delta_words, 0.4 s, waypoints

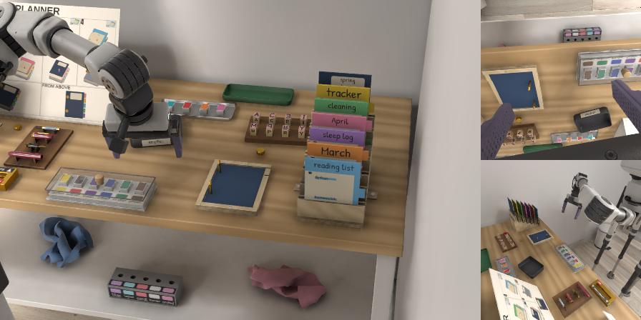R -210 757 1101, 2 94 35, -100 1 4, 110. Base. Camera 973, -2 58 81, 100 4 0

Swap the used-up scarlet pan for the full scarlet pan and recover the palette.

R right 1 down 1 tipaway 0 B536445537
